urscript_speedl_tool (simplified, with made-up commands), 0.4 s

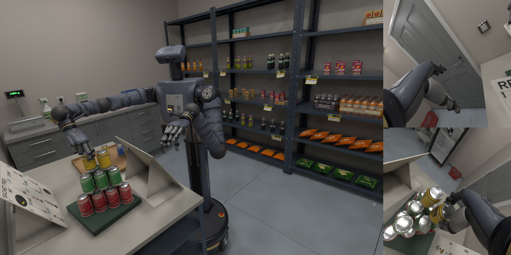R -510 400 829, 0 100 0, 80 0 -60, 45, tips 15 16 124, 24 77 125, 6 76 125, -10 42 56, -22 42 51. L -124 366 792, -26 82 -51, 37 57 73, 96, tips 15 12 123, 21 -106 124, 4 -106 125, -13 -107 122, -28 -104 102. Base. Camera 694, -3 34 94, 100 9 0

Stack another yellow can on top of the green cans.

right: speedl(in_tool([0.005, 0.004, 0.023, 0.00, 0.00, 0.00]), a=5)
right: rq_move(171)
right: set_thumb([-0.005, -0.066, 0.015])
right: set_index([0.003, 0.036, 0.006])
right: set_middle([0.001, 0.033, 0.008])
right: set_ring([0.000, 0.001, -0.002])
right: set_little([0.000, 0.000, 0.000])
left: speedl(in_tool([0.000, 0.000, 0.000, 0.00, 0.00, 0.00]), a=5)
left: rq_move(0)
left: set_thumb([0.000, 0.000, 0.000])
left: set_index([0.000, 0.000, 0.000])
left: set_middle([0.000, 0.000, 0.000])
left: set_ring([0.000, 0.000, 0.000])
left: set_little([0.000, 0.000, 0.000])
set_base([0.000, 0.000, 0.000])
